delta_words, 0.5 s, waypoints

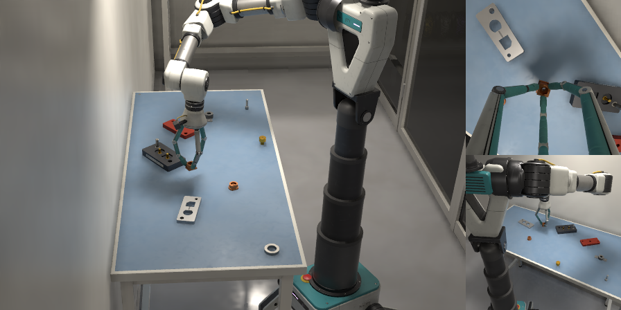R -121 1191 1906, -6 100 -3, -37 1 93, 22, tips 0 -17 199, 16 9 199, -14 8 200. Base. Camera 2113, 1 52 85, 100 -1 0

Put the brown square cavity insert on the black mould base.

R left 11 up 23 away 15 tipnear 4 cw 26 tipleft 2 close 15t500510497i485492495m515492494 B500500500
